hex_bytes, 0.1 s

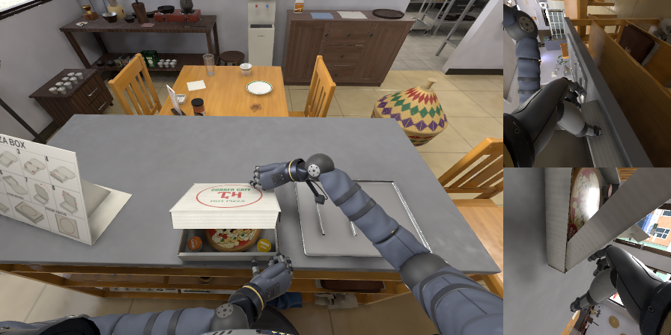R 41 558 429, -25 62 75, -87 19 -45, 68, tips 15 -12 123, 16 98 126, 6 44 74, -10 40 66, -21 39 59. L 55 606 162, -4 62 78, -100 0 -5, 51, tips 16 -1 125, 15 -92 125, 6 -43 74, -10 -40 66, -21 -39 59. Base. Camera 640, 0 77 64, 100 0 0

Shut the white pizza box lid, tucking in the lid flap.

7D38577FA7F88108054A8800800800800800800800800800800800800800800800800800800800800800777800800800800800800800800800800800800800800800800800800
